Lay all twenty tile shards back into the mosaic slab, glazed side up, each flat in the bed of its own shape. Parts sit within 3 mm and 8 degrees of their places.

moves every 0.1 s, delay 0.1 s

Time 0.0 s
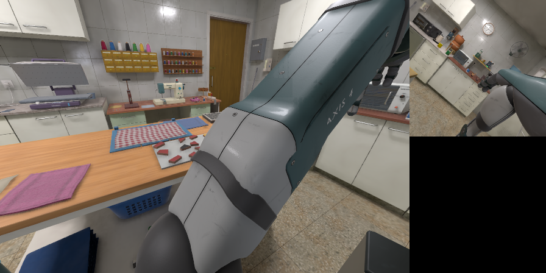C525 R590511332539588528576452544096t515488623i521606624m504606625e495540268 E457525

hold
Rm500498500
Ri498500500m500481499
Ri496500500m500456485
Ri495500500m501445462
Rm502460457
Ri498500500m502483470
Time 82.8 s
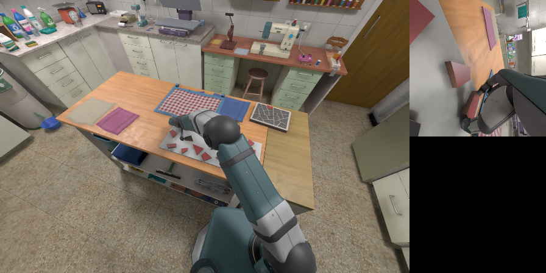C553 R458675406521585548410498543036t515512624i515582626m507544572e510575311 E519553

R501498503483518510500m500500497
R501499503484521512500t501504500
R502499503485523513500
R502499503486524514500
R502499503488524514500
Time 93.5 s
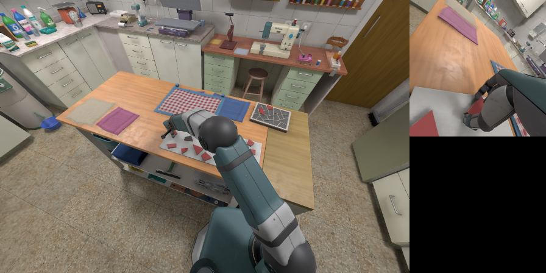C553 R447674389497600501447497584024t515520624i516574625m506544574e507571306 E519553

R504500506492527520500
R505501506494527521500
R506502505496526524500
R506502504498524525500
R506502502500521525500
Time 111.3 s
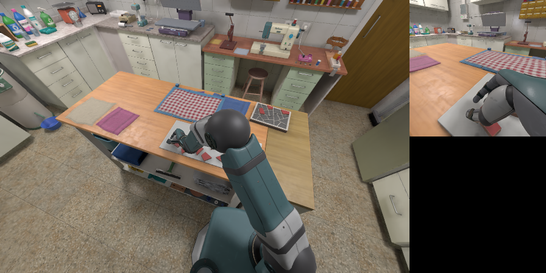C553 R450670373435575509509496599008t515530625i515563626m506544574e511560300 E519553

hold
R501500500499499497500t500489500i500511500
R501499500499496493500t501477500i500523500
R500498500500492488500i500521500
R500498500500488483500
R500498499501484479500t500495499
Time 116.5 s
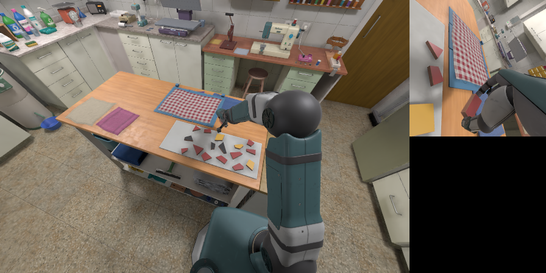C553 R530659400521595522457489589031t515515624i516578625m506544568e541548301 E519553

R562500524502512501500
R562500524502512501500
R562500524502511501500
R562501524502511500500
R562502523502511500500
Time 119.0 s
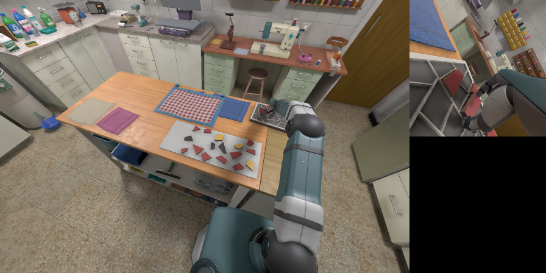C553 R613669433530593519502480598031t516515625i515579626m506544570e575583321 E519553

Rm500500501
R500500500t500502500i500499500
Rt500501500
R500500500t500499500i500501500m500500499
Rt500497500i500503500
hold
Rm500500501
R500499500m500500503
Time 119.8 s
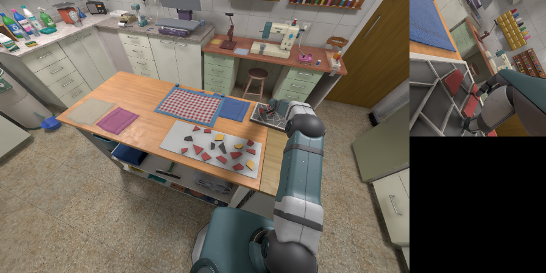C553 R613670433530593519502480598035t516513625i515582626m506544570e575583321 E519553

R500494500
R500489500m500500503
R500485500
R500485500t499500500
R500491499
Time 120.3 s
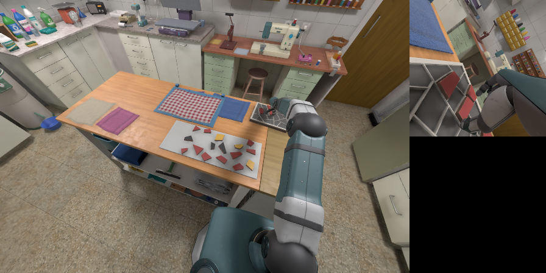C553 R613665433530593519502479598036t516512625i515582626m506543574e575581320 E519553

hold
hold
hold
R490498495499501503500t500498500i500502500
R478496488499502506500
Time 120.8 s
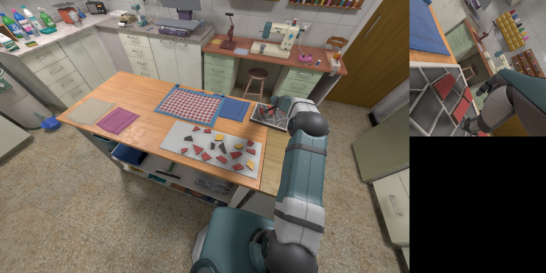C553 R613663432530594519502480598036t515512625i515582626m506543574e575580319 E519553

R464495480498503508500
R454495474498503511500
R448496470498504512500
R444498469497504513500
R443499468497505513500
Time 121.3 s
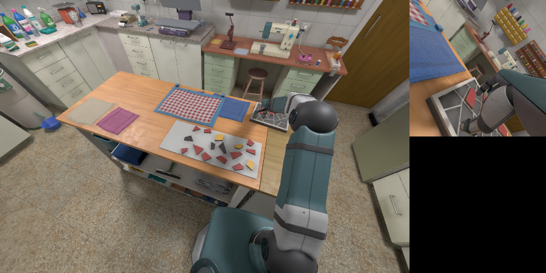C553 R593661421515598515510483598039t515510625i515584626m506543574e567565314 E519553

R443499468498505513500
R442500468498504513500
R441500468498503512500
R441501468498503512500
R442502468498503512500
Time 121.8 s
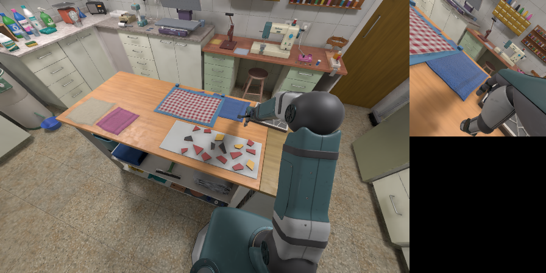C553 R559661402492599512522490597039t515510625i515584626m506543574e556552305 E519553

R442505468499502511500
R443509469499501511500
R449513473499501510500
R457516478499501509500
R470517484499500506500
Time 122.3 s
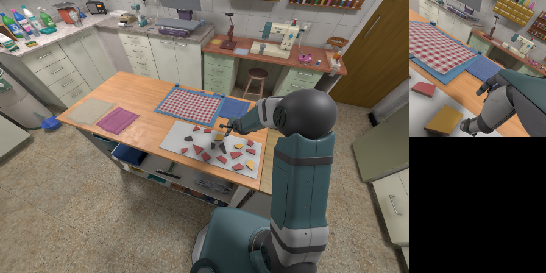C553 R530665386473596511526496596039t515510625i515584626m506543574e546546299 E519553

R481515490500500504500
R490509495
hold
hold
hold
R499508501t500504500i500497500
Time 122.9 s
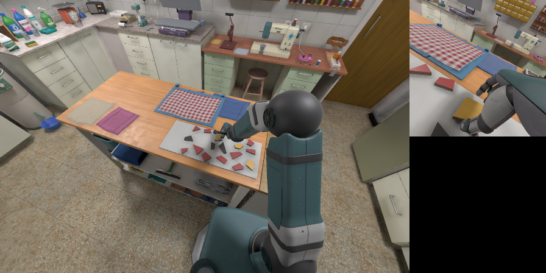C553 R523670382468594511527498596039t515510625i515584626m506543574e542548301 E519553

R499514501500499499500
R499511501t500504500i500497500
R500504500500500500500t500503500i500496500
Rt500504500i500495500
Ri500494500
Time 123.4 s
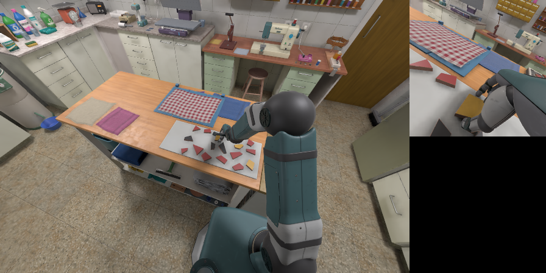C553 R522674383469594511526498597033t515514625i515580626m506543574e541551304 E519553

Rt500504500i500494500
R500500500500499499500t500504500i500493500
R500500501499495495500t500501499i500497499
R499500502498489491500t500504499i500495499m500500499
R498499501498483486500m500500497
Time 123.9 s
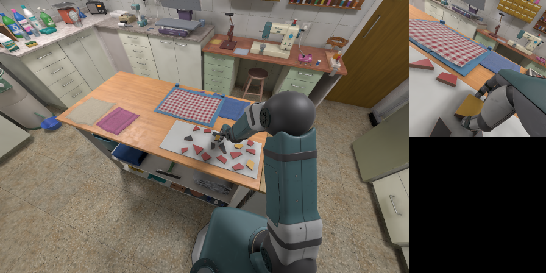C553 R522674382470595510525498597028t515515625i515574626m506543574e541551303 E519553

R497499501499477482500t500506499
R496499501501474481500i501495499m500500497
R496500500502474481500
R496500499504474481500t500504500m500500497
R497500498506474481500
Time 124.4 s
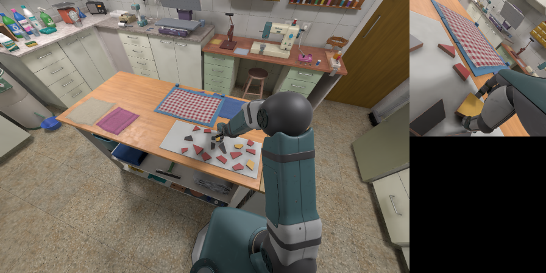C553 R522675383501600503481498598028t516516624i515573625m507544570e539551303 E519553

R497500497508474482500
R497501497510475482500
R497501496513476482500
R498502496515477482500
R499502496516480483500
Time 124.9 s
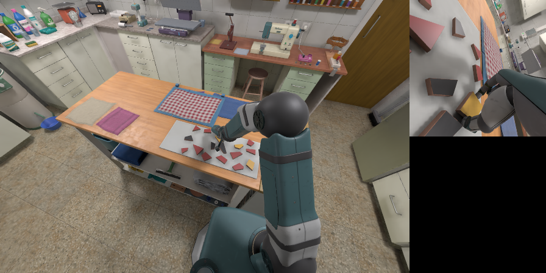C553 R521674382529592527437497578028t515515624i515573625m507543568e537551302 E519553

R499502496516483485500
R499502497514488489500
R499502498510492492500
R500501499505496496500
R500500499502499499500
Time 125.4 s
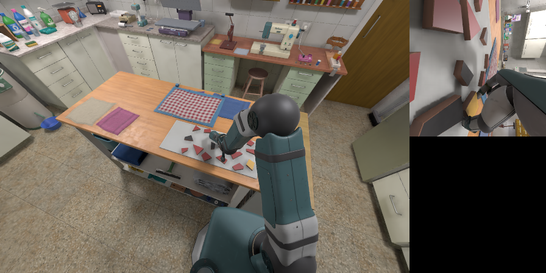C553 R521675382538572558417498556028t515516624i515573625m507543568e535553304 E519553

hold
hold
Rt499503500i500497500
Rt500501500i500499500
Rt500499500i500501500
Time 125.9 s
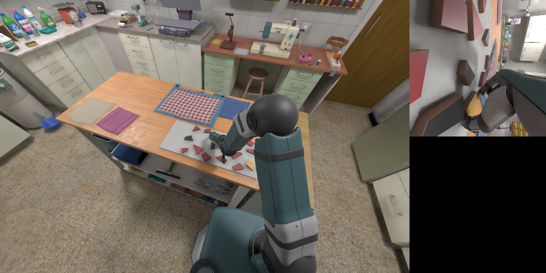C553 R521675382538571560417498555028t515515624i515573625m507543568e535553305 E519553

Rt500497500i500503500
Rt500495500i500505500
Rt500493500i500509500m500500503
Rt500497500m500500504
Rm500500504
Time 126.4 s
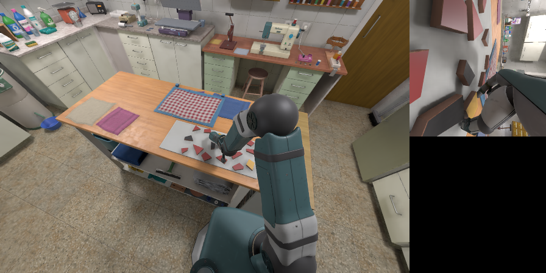C553 R521675382538571559417498555036t515510624i515579626m507543569e535553305 E519553

R501499501t500501500m500500503
R501491501496503503500
R500483502490507507500
R501485504483515514500m500500501
R502492505478524521500
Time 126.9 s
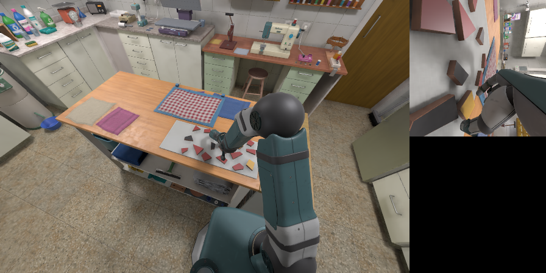C553 R521671382537577553420498560039t515510624i515583625m507543573e536550301 E519553

R503496506479530525500
R503498505482534526500
R504499503486536526500
R505500502491537527500
R505501501495537527500
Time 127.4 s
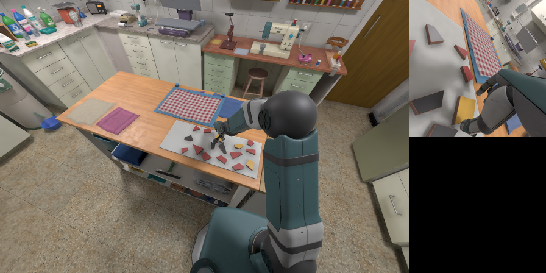C553 R522670383511599507466498594038t515510624i515583625m506543574e539548300 E519553

R506501500499537528500
R506502498503536529500
R505503497507534530500
R505504496511529530500
R504503496514524528500
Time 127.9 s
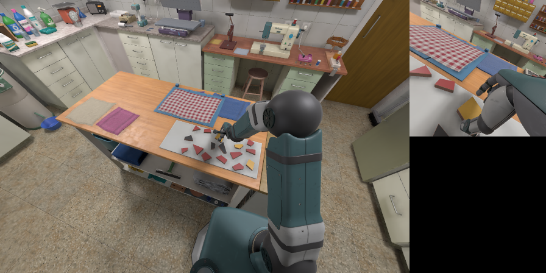C553 R522670383467594512528497596038t515510624i515583625m506543574e542549301 E519553

R503503497513517523500
R502503498510511516500
R501502499505505508500
hold
R500500499501500500500
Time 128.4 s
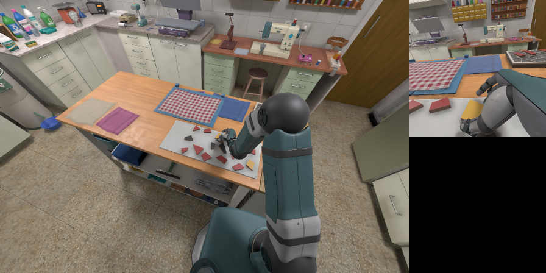C553 R523671382442568545560498580038t515510624i515583625m506543574e542554307 E519553

hold
hold
R500507500499500499500t500505500i500495500
R501513499
R501510499499500499500i500495500
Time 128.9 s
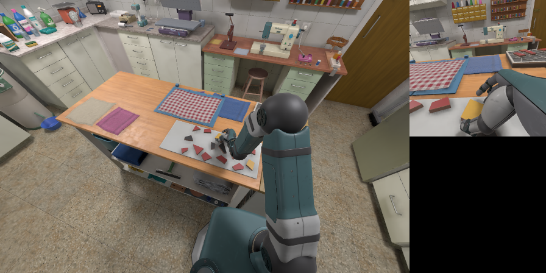C553 R523672382442568545560498580037t515511624i515582625m507543574e541555308 E519553

Rt500504500i500495500
Ri500495500
R500500500t500504500i500495500
Rt500499500i500499500
R500500500500499499500t500503499i500496499m500500499
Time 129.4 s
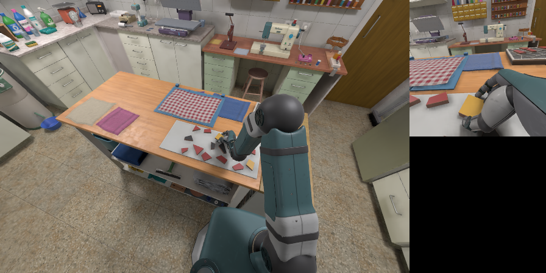C553 R523675382442569544559498580028t515516624i515575626m507543574e541557309 E519553

R499499501497497495500m500500497
R498498504493493490500t500505500
R497498506490488484500m500500497
R496497507489484480500m500500497
R496497507490481478500
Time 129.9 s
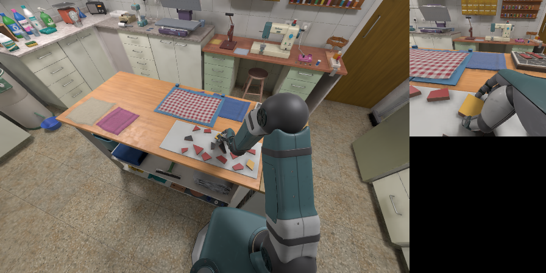C553 R522675383449580532550498586027t516516624i515574625m507543571e541554307 E519553

R496498507492478478500
R496499505494477478500
R497499502496476479500
R497499501498475480500
R496499501500475481500
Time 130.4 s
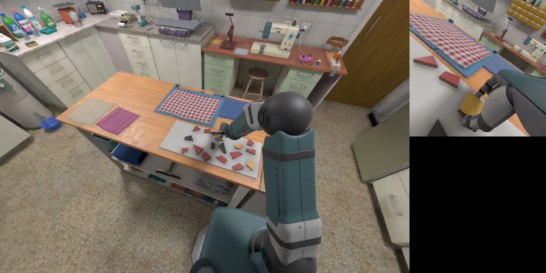C553 R522674385480598505511497599027t515517625i515574625m507543569e540552304 E519553

R495500500502474481500
R496500499504474482500
R497500498506475483500
R497500498506477484500
R497500498506482487500
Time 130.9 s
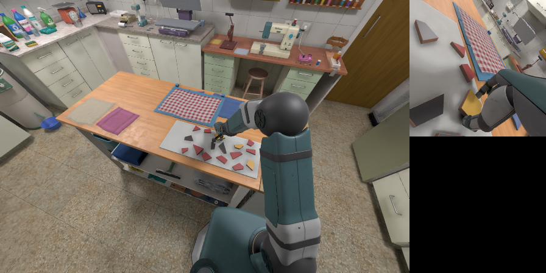C553 R521674385513599508463497593027t515517625i515574625m507543569e538552304 E519553

R498500498505487491500
R499494499503493495500
R500488500
R500486500
R500487499500500500500
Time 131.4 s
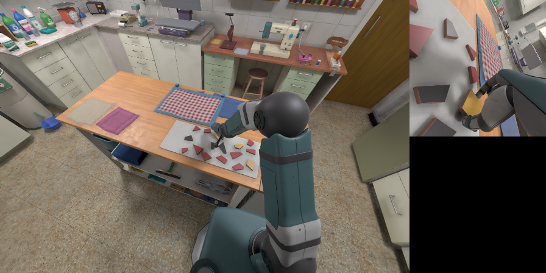C553 R521673384525595519444498583027t515517625i515574625m507543569e537550302 E519553

R500492500
hold
hold
Rt499503499i501496500m500500499
R501498500
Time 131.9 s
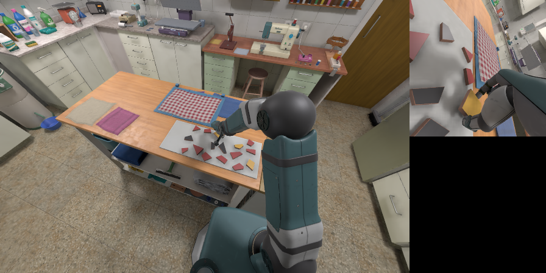C553 R521668384525595519444498583027t515517625i515574625m507543569e538548300 E519553

R507493503500502500500
R515487507500505501500
R528483514500508502500
R539482521500511503500
R548486525500514503500
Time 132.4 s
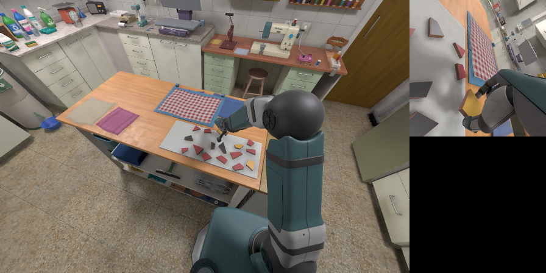C553 R527664388525595517450497587027t514517624i516574625m507543568e541546298 E519553

R553490526500515503500
R555493527500514503500
R555495528501514503500
R556498528501514503500
R556499527501514503500
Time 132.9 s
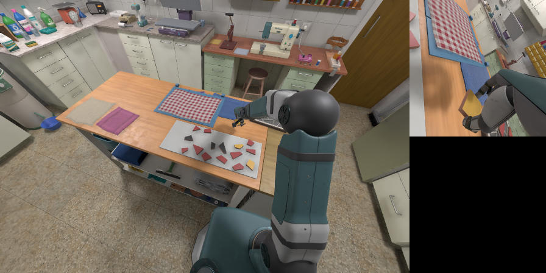C553 R554659402522597511475495597027t514517624i516574625m507543568e551550303 E519553

R556499527502513503500
R556499527502513503500
R556500527502513503500t501504500
R556501527502512503500
R556501527502512503500
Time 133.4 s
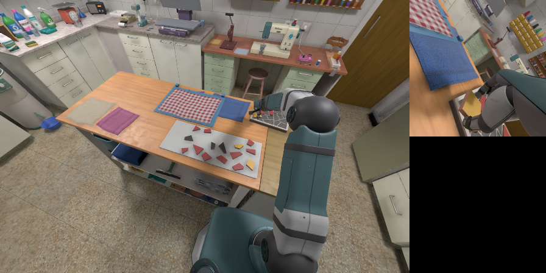C553 R583658416517598508500492600027t514517624i516574625m507543568e563560311 E519553

R556502527503511503500
R555505527503511503500
R553508526503510503500
R547510523503509502500
R539511519502507502500
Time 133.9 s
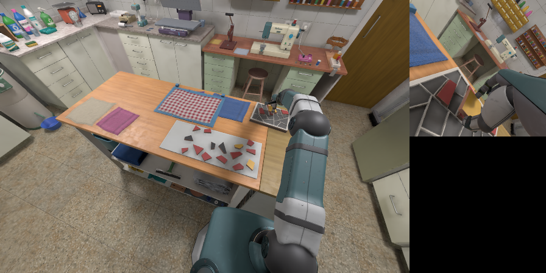C553 R613661431513599508521489597027t515517624i516574625m507543568e576581320 E519553

R528511514502505501500
R517511509502503500500
R508506504
hold
R501499500
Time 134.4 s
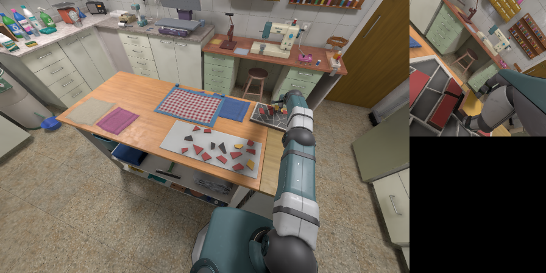C553 R626666437511599509530488595027t515517624i516574625m507543568e582603323 E519553

hold
R500501500
R501506500501502501500t501503500i499498500m500500501
R501511500501503503500t501502500
R501509500i500498500
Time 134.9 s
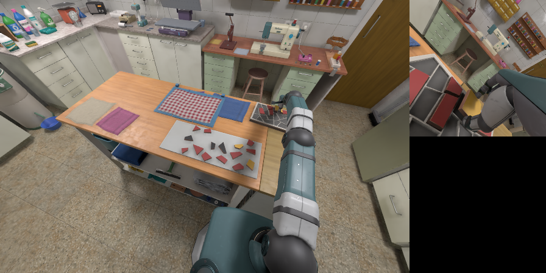C553 R626668438510599510531487594027t515517624i515574626m507543568e582604323 E519553

Rm500500501
hold
R500499499500500500500m500500502
hold
Ri500498500
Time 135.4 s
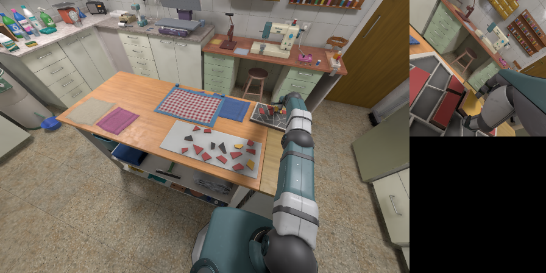C553 R626669437509599510533488594027t515516624i515574626m507543570e582606323 E519553

Rt500501500i500499500
hold
Rt500499500i500501500
Rt500497500i500503500m500500499
Rt500496500i500504500
Rt500499500i500504500m500500501
Rm500500503
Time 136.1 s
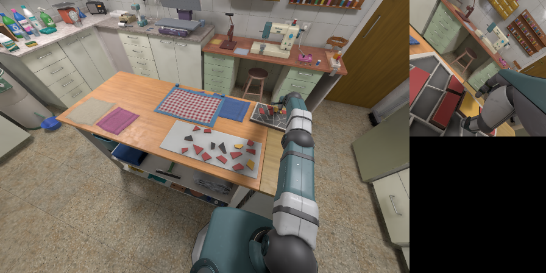C553 R626669437509599510533487594032t515513625i515578626m507543570e582606323 E519553

hold
R500499500m500500502
R500494500
R500489500
R500486500m500500501
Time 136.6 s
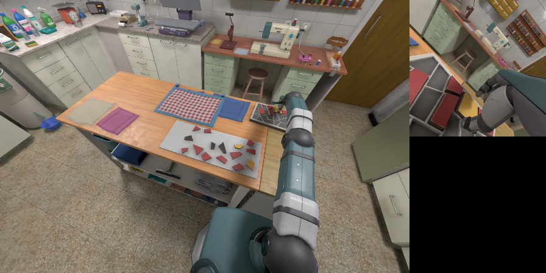C553 R626667437509599510533487594032t515514624i515580626m507543574e582605323 E519553

R500486500
R500491500
hold
hold
R490499495500500501500t500505500i500494500
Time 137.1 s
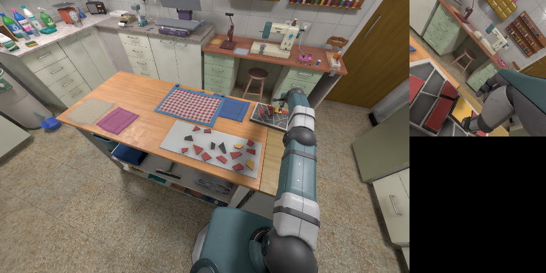C553 R626663438509599510533487594032t515514624i515580626m507543574e582602323 E519553

R477498488500499501500
R462495480500498502500t500505500i500494500
R452497476500497502500t500501500
R445498472499496503500t500504499i501494499m500500498
R442499471499496503500t500502500i500499500m500501500
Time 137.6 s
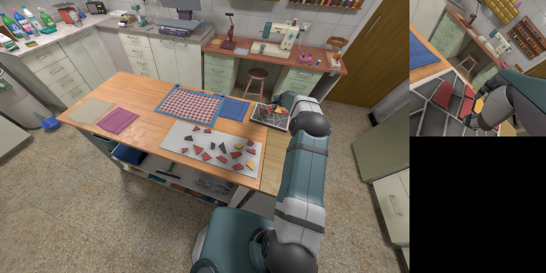C553 R609662429506599511530487595024t515519625i515573626m507543574e576579319 E519553

R441499470499496503500i500501500
R440500470498495504500m500500501
R440500471498495504500
R440500472499494503500
R439501471499494503500
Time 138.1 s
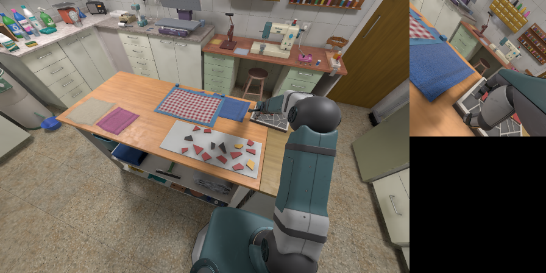C553 R577661413499599511522489597022t515521625i515573626m507544574e563559310 E519553

R439501471498494503500
R439501472498493503500
R439501472498492503500
R439500471499492503500
R439500471499492503500
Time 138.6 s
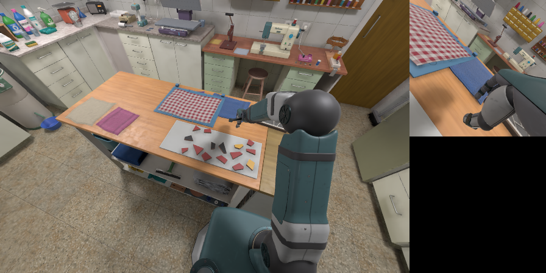C553 R545661397493599509509492599022t515521625i515573626m507543574e551549302 E519553

R439501471498492503500
R439501472498491503500
R439501472498491503500
R438502471498490503500
R438503471499490503500
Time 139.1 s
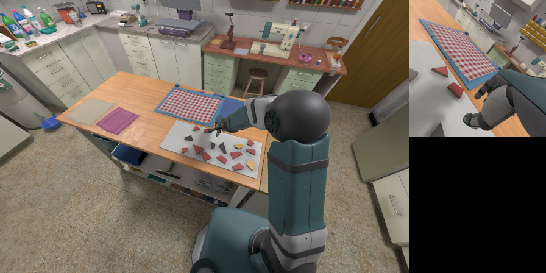C553 R517661383488599506495494600022t515521625i515573626m507543574e539544295 E519553

R439505471499490503500
R439508471498490503500
R441510472498490502500
R447512475498491502500
R455513478499492502500
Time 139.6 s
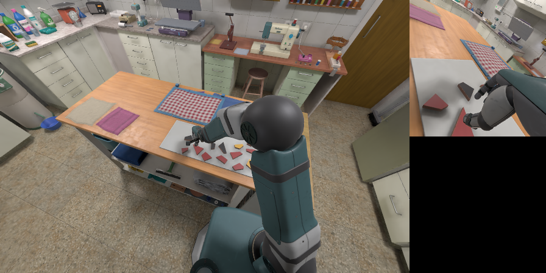C553 R482665367483599500475496597022t515521625i515573626m507543574e527545292 E519553

R467513484499495502500
R479512490499497501500
R489507494
hold
R499500499
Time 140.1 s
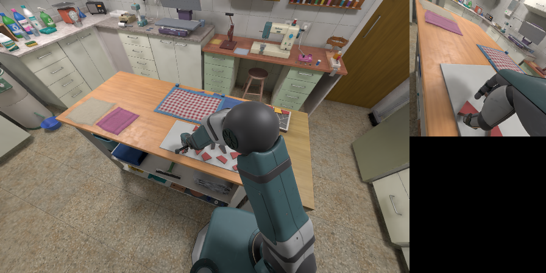C553 R470670360481598497468497595022t515521625i515573626m507543574e520548293 E519553

hold
R500502500500500500500t500506500i500494500
R501508500
R502513500500499499500t500505500i500494500
R502510500t500505500i500494500
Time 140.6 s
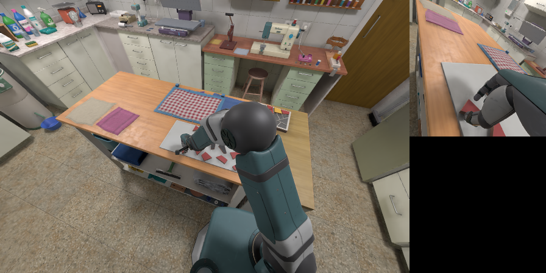C553 R470673360481598497468497595015t516526625i515568626m507543574e519549294 E519553

Rt499505500i500494500
Rt499505500i500493500
Rt500503499i500495499
Rt501504499i501495498m500500497
R500500500501499500500
R500500501502495497500m500500497
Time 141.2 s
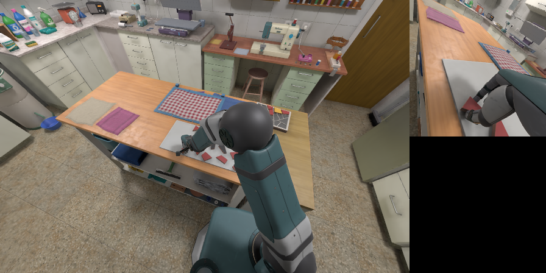C553 R470674360482598497467497594010t515528625i515563626m507543574e518551295 E519553

R499500502503490492500t500504499m500500497
R498500503505484488500
R498499503508479486500
R498500502510477486500
R499500502512476486500
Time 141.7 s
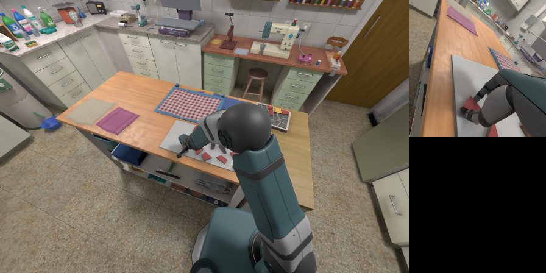C553 R470674362498600503446497584010t516528625i515563626m507544569e518551295 E519553

R499500500513476487500
R498501498515477488500
R499501496517477488500
R500502495518478489500
R500502496519481491500
